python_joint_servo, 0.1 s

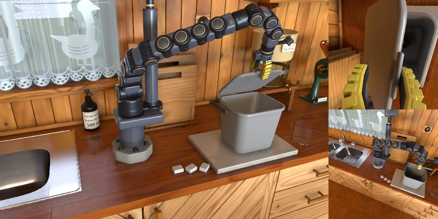R joints -7 17 -29 0 63 35 -9, 143 466 1251, -41 18 -90, 91 1 -41, 42. Camera 916 -194 1544, -85 31 -43, 34 94 0
arm.servo_j([-0.117, 0.290, -0.509, 0.001, 1.100, 0.612, -0.151])
arm.gripper.move(0.042)

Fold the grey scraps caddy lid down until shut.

arm.servo_j([-0.153, 0.367, -0.470, -0.001, 1.018, 0.619, -0.201])
arm.gripper.move(0.040)
